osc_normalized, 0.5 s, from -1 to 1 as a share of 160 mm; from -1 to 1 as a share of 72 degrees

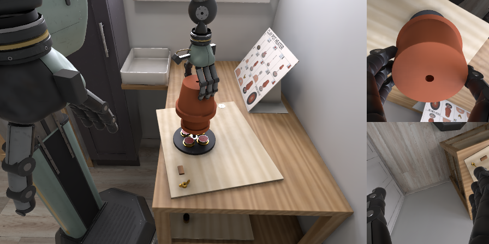R 376 -279 409, -1 0 -100, 0 100 0, 126, tips 0 -75 145, 23 74 147, 0 74 147, -23 74 147. L 444 197 259, -1 0 -100, -74 67 1, 99, tips 0 61 145, 23 -50 147, 0 -55 147, -23 -51 147. Base. Camera 587 -430 642, -22 73 -64, 95 30 1

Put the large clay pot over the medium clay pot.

[0.000, 0.000, 0.000, 0.000, 0.000, 0.000, -1.00, 0.000, 0.000, 0.000, 0.000, 0.000, 0.000, 0.000, 0.000, 0.000, 0.000, 0.000, 0.000, 0.004, -0.001, -0.281, 0.000, 0.000, 0.000, -0.33, 0.000, 0.000, 0.000, 0.000, 0.000, 0.000, 0.000, 0.000, 0.000, 0.000, 0.000, 0.000, 0.000, 0.000, 0.000]
